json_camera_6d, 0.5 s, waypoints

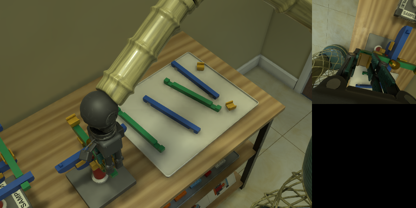R -129 158 981, 0 63 78, -62 -61 49, 31. Base. Camera 1147, 0 -63 -78
{"arm": {"position": [-0.129, 0.158, 0.981], "rotation": [-0.781, 0.485, -0.393, -0.624, -0.606, 0.493], "gripper": 0.031}, "base": [0.000, 0.000, 0.000]}

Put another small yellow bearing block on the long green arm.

{"arm": {"position": [-0.129, 0.164, 0.989], "rotation": [-0.779, 0.485, -0.397, -0.627, -0.603, 0.493], "gripper": 0.021}, "base": [0.000, 0.000, 0.000]}
